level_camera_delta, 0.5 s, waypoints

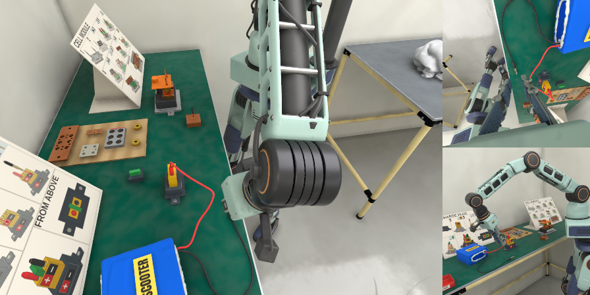R 31 446 283, -15 89 44, -95 0 -32, 27. Base. Camera 585, -1 71 70, 100 1 0

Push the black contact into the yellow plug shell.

R506580502531500512500 B500500500
